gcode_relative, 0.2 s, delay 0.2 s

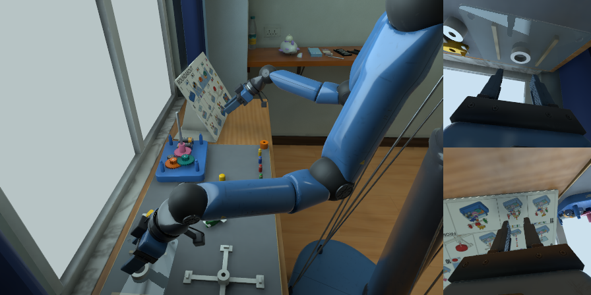R 647 -167 968, 68 33 -66, -44 90 0, 30. L 510 575 958, 59 24 -77, -38 93 -1, 58. Base. Camera 132 819 1502, 41 -73 -55, -88 -47 -4

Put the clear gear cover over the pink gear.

T2 G91 G1 X0.0 Y0.2 Z-5.2 A0.0 B0.0 C-1.0 S57.8
